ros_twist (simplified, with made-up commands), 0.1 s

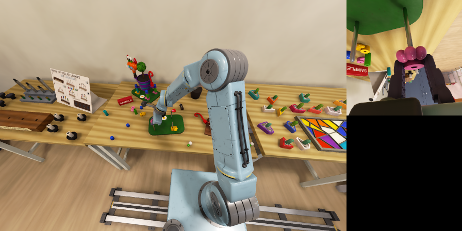R 435 358 121, -8 49 -87, -99 -16 0, 26. Base. Camera 16 192 693, 63 6 -78, 10 -100 0

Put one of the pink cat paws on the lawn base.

twist: {linear: {x: 0.000, y: -0.008, z: -0.043}, angular: {x: 0.00, y: 0.00, z: -0.04}}
gripper: {position: 0.016}
cmd_vel: {linear: {x: 0.000, y: 0.000}, angular: {z: 0.00}}
